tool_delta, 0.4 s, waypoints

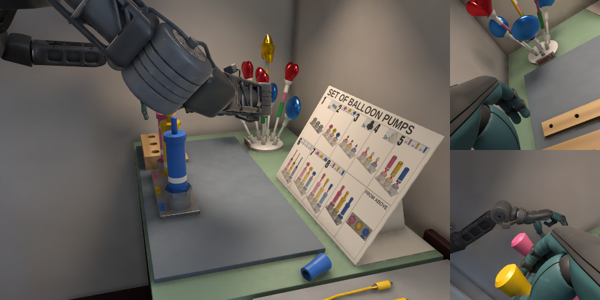R -135 269 941, -97 25 -8, -9 0 100, 21, tips 17 27 124, 23 65 125, 6 62 125, -10 43 56. L -228 390 1250, 0 100 -1, -90 -1 -44, 61, tips 15 -9 125, 23 -84 126, 6 -85 126, -10 -40 66. Base. Camera 1285, 0 38 92, 100 1 0

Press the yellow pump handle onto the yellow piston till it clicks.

R494499503500500500485t503541481i498478491m499482491r500500500 L500501500t500500500i500500500m500500500r500500500 B500500500
